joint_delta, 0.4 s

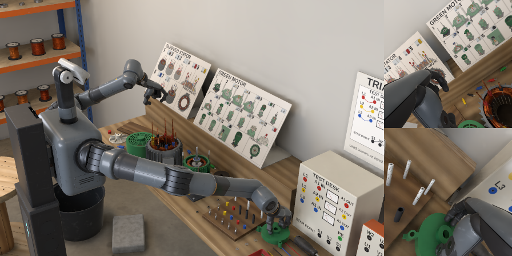R joints 65 75 -88 65 114 -29 -14, 660 -521 40, 0 0 -100, 99 13 0, 49, tips 17 14 124, 26 79 125, 6 80 125, -13 40 67. L joints 34 62 -12 128 53 -100 52, 546 260 289, 0 0 -100, -99 -11 0, 28, tips 17 -16 108, 27 -78 109, 6 -44 75, -13 -40 66. Torso joints 610. Base. Camera -402 -1595 1292, 46 74 -48, 85 -53 0

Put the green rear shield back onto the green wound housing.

R496495503493502500495497t500503500i500497500m500497500r500501500 L502499498498499500500501t500500500i500500500m500500500r500500500
